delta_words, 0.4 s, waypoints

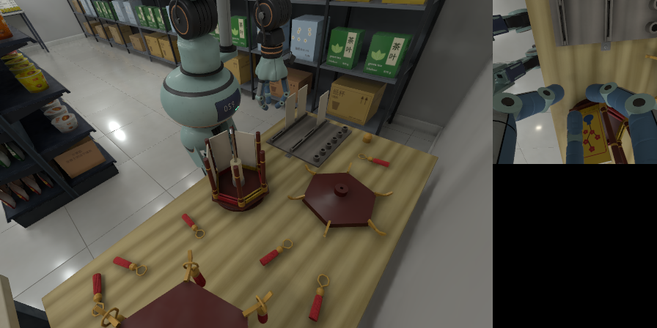R 51 368 663, -2 100 0, 21 0 -98, 28, tips 0 -22 147, 19 11 147, -19 11 147. Base. Camera 562, -5 69 72, 100 8 0

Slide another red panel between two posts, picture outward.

R right 65 down 8 away 95 tipaway 1 ccw 25 tipright 1 close 1t500500500i500500500m500500500 B500500500
